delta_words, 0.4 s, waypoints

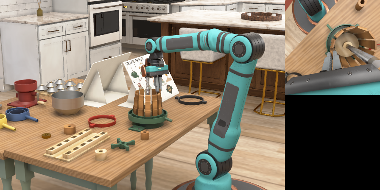R 84 622 2257, 8 98 -15, -87 0 -49, 6. Camera 798, 0 28 96, 100 0 0

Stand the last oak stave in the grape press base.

R right 1 down 11 tipaway 0 close 6
